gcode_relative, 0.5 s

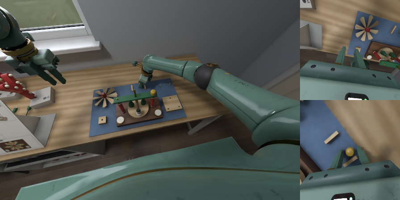R 616 -48 25, 15 31 -94, 90 -43 0, 42. L 500 298 260, 0 0 -100, 0 -100 0, 26. Base. Camera 149 -14 569, 51 -11 -85, -21 -98 0

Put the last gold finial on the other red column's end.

T1 G91 G1 X-0.6 Y0.4 Z-0.7 A0.0 B0.0 C0.0 S1.8
